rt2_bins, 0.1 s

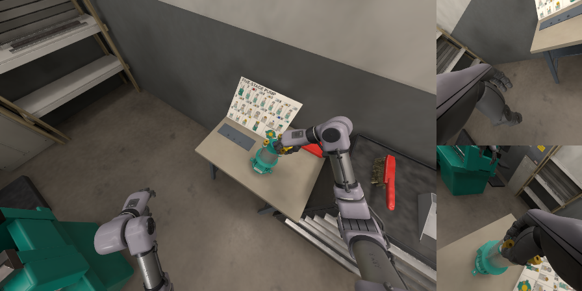R 479 -341 1051, 0 0 -100, 38 93 0, 15, tips 15 32 124, 22 60 124, 5 63 125, -11 40 61, -27 38 55. L 346 262 984, -1 6 -100, -100 2 1, 60, tips 15 -10 125, 24 -84 126, 5 -84 125, -14 -85 122, -36 -84 109. Base. Camera 225 -9 1643, 48 -7 -87, -14 -99 0

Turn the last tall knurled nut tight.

0 129 128 128 128 128 99 255 128 125 130 128 130 130 128 130 130 128 129 127 128 129 127 128 128 128 128 128 128 96 128 128 128 128 128 128 128 128 128 128 128 128 128 128 128 128 128 128
